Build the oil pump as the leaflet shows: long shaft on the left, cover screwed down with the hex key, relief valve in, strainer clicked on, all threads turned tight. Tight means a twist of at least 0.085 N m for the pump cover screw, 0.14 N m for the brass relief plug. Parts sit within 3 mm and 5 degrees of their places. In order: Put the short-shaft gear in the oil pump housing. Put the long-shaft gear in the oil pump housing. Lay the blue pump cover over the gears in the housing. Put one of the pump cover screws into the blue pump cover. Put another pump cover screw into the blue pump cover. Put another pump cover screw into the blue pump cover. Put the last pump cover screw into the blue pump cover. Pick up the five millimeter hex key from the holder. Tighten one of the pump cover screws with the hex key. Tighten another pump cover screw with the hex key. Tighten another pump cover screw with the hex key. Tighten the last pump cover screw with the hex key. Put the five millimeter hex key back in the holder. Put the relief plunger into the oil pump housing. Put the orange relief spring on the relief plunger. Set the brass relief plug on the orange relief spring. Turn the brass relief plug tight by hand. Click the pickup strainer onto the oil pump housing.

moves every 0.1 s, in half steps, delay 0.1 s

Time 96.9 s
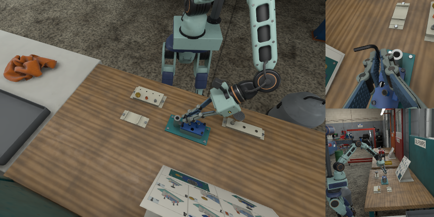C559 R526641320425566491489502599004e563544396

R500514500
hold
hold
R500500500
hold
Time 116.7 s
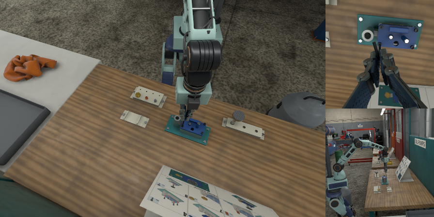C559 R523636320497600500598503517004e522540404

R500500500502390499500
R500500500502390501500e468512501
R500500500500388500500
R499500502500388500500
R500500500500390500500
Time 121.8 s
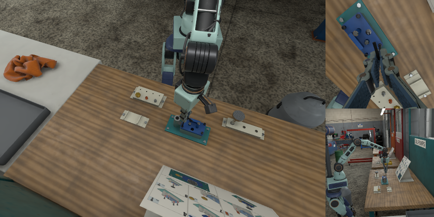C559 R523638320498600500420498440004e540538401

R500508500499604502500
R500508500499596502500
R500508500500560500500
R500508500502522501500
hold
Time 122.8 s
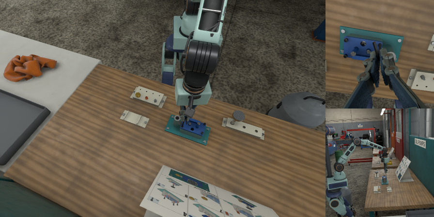C559 R523637320497600500402498481004e543538401

R500500500501392498500
R500500500501390498500
R500498500500388500500
R502498501500388500500
R502500501500390500500
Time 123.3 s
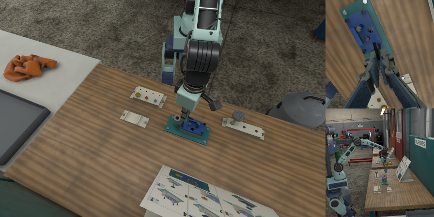C559 R523637320498600500456499410004e538537402

R500500500502390499500
R498500499502390499500
R498500499500390500500e468504503
R500500500500388500500
R500500500500390500500
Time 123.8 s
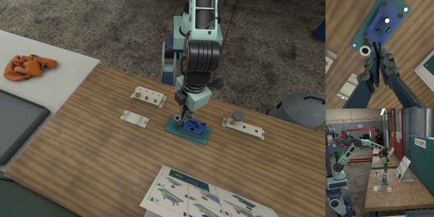C559 R523637320497600500556501417004e531538403

R502500501502392501500
R499500502502392501500
R500500500501388498500
R500500500501388498500
R500500500500390500500
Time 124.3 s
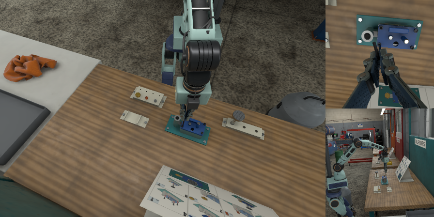C559 R523637320498600500600502507004e524539404

R500500500502390501500e468512501
R500500500502390501500
R498500499500390500500
R500500500500390500500
R500500500500388500500
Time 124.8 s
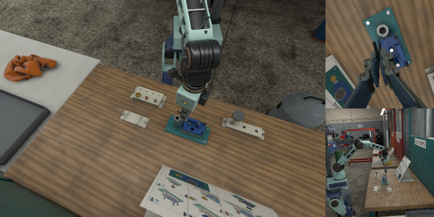C559 R523637320498600500544501590004e516542404

R500500500500390500500
R500500500500388500500
R500498500500390500500e467520499
R500500500502388501500
R498500499500390500500
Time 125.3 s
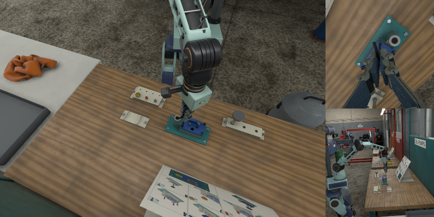C559 R523637320498600500443499582004e509546404

R500500500500392500500
R499500502500392500500
R500500500502396501500
R500502500500436500500
R500506500
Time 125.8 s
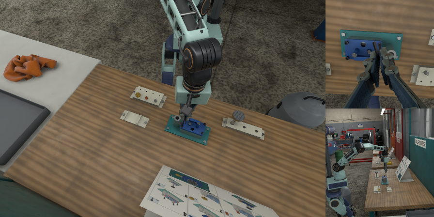C559 R523637320497600500400497497004e502551404

R500510500
R500512500
R500508500
R500504500
hold
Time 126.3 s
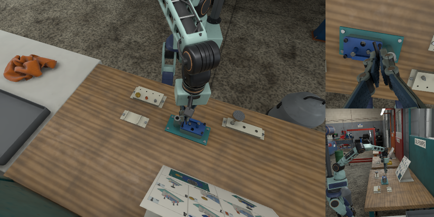C559 R523639320498600499400498496004e501552404

R500502500502500501500
hold
hold
R500502500500544500500e504496501
R500502500500588500500
R500502500500604500500
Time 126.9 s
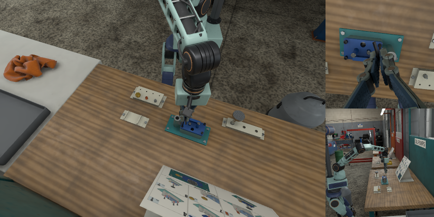C559 R523639320498600500400498509004e502552403

R500504500500604500500
R500504500500606500500
R500504500500606500500e523486499
R500504500500604500500
R500504500500606500500
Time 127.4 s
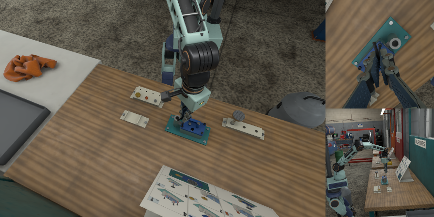C559 R523639320498600500453499588004e508547404

R502504501500604500500
R502504501500604500500
R502504501500606500500
R502504499502606501500e522492496
R502504499502604501500
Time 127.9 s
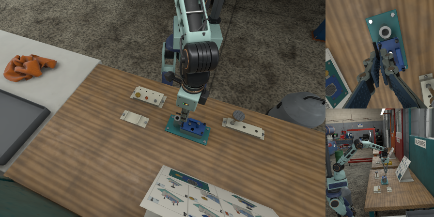C559 R523639321498600499549502587004e516542404

R500506500500604500500
R502506501498604499500
R502506501500604500500
R502506499500604500500
R502506501500606500500
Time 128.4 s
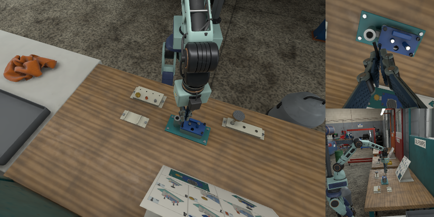C559 R523638321498600500600502507004e523540403

R502506501500606500500
R502506499500604500500e520500496
R502506499500604500500
R500506500500604500500
R500506500500604500500
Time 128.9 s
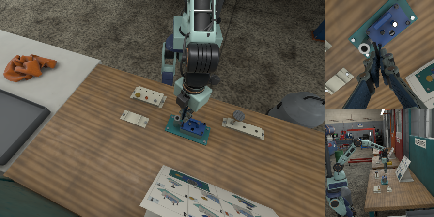C559 R523638321498600500560501420004e530538403

R500506500500604500500
R502506501499604502500
R502508499499606502500
R501508498500604500500
R500508500500606500500e519504493
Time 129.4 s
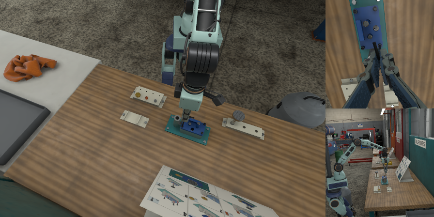C559 R523638321498600499466499406004e537538402

R500508500500606500500e518502495
R500508500500600500500e523502494
R500508500500578500500e519504493
R500508500501556502500e514504494
R500508500501546502500
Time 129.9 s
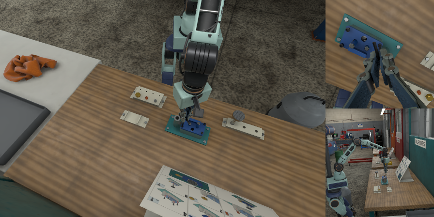C559 R523638321498600499403498474004e543538401

R500508500500544500500
R500508500500542500500
R500508500502542501500e525508493
R500510500502544501500e559518484
R500510500501542502500e586528477
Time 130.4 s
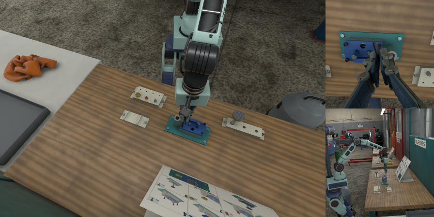C559 R523638320499600500401499515004e549540399

R500510500501532502500e579530480
R500510500501520502500e557528483
R501502498500494500500e489494503
hold
R498502499
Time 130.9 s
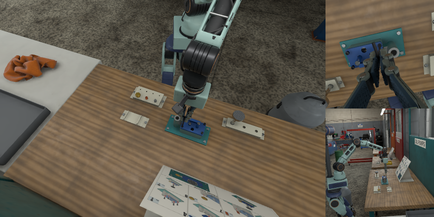C559 R523638321498600500405498532004e558542397

hold
hold
R500492500500500500500
R500486500
R500484500
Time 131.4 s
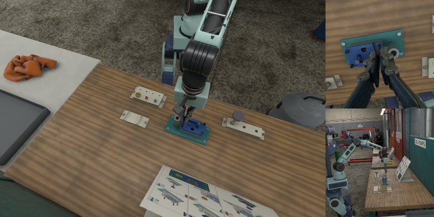C559 R523638320499600500405499530004e556541398

R500488500500492500500
R501492498500454500500
R501484498500412500500
R499478502500394500500
R499480502500390500500
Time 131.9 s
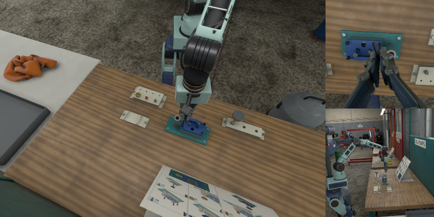C559 R523633320498600500401498486004e553539400

R502484501500390500500
R504484499500392500500
R508486500500390500500
R512488501500390500500
R514488502502390501500
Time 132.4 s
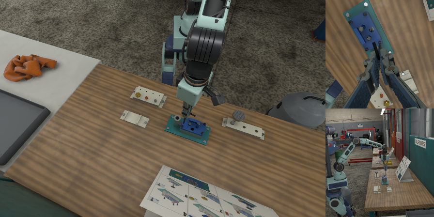C559 R524629320498600499453499412004e548536402

R518488501502388501500
R520490502501392498500
R522492502501390498500
R522492502500390500500
R525494501500388500500
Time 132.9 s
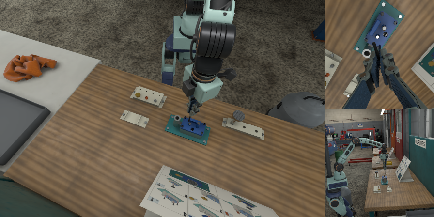C559 R529626321499600500553500415004e543534405

R527494502500390500500
R527496502500390500500
R526496504500390500500
R526496504500390500500
R527498502500390500500
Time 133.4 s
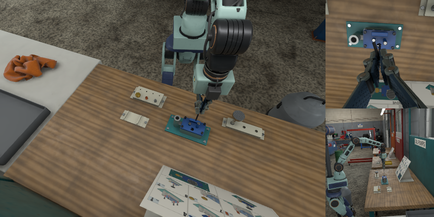C559 R536625321498600500600502504004e540533406

R525500501500390500500
R522502502500390500500
R522502502501390498500
R522504502500390500500
R518504501500390500500
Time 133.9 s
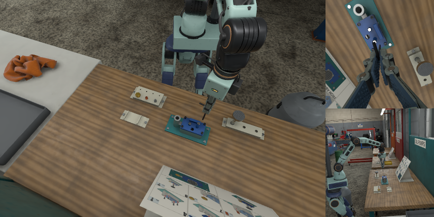C559 R542625322499600500547501588004e537534406

R516504503500390500500
R512506501500388500500
R508508500500390500500
R506508500500390500500
R502508501500390500500
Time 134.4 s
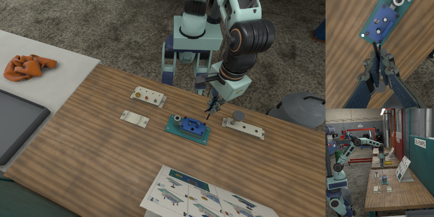C559 R546627322498600500439499579004e531536405

R499510502498390499500
R500514500499390498500
R500514500500396500500
R500510500500434500500
hold
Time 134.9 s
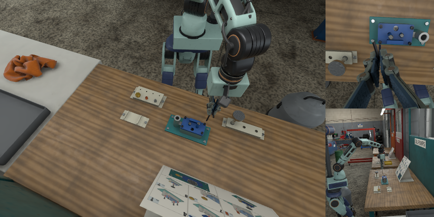C559 R547631322498600500400498493004e524539404

hold
R500500500500500500500
hold
R500500500500498500500
R500502500500490500500
R500506500500480500500
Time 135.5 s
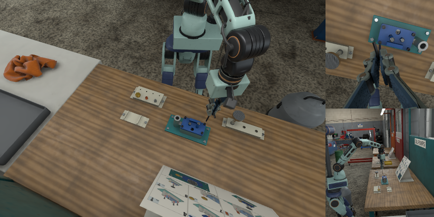C559 R547631322499600499401499488004e524539404

R500510500502474501500e464524489
R500508500500472500500e436544483
R498508499500472500500e426556482
R498506499500474500500e431562480
R499512498500480500500e445556482
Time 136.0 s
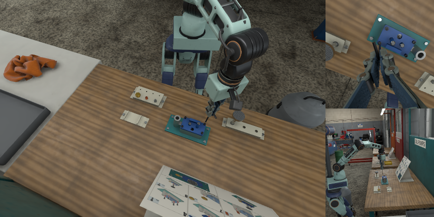C559 R547633322498600500407498463004e509550400

R498518499501486498500e463544485
R502516501e481526492
R500510500e492512498
R502510501
R500514500
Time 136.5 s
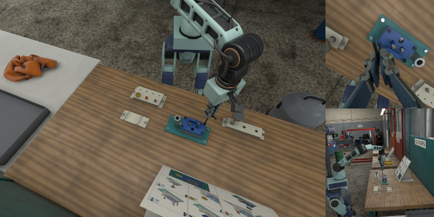C559 R547636322499600500411499455004e504557398

R500510500
hold
hold
R500504500500544500500
R500504500500588500500
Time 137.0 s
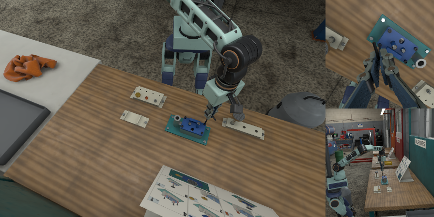C559 R547638322499600500409499459004e504557397

R500504500501604502500e521476506
R500500500501606502500
R500500500500604500500
R502500501500604500500
R502500501500604500500e526478505
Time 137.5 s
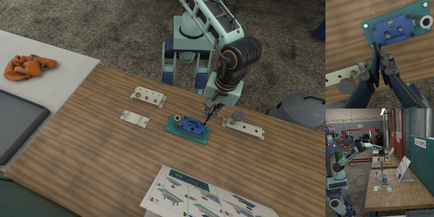C559 R547638322499600499420499560004e511549400

R502500501501604502500
R502500501500604500500
R502500501500604500500
R502502501500606500500e522486502
R502502499500604500500
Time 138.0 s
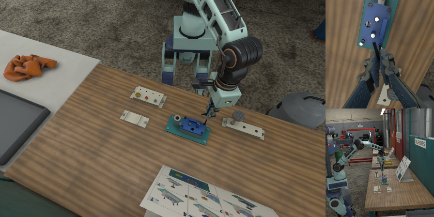C559 R547638322498600499498501600004e517544401

R502502499501602498500
R502502499501602498500
R502502499500604500500
R502502499500606500500
R502502499500604500500
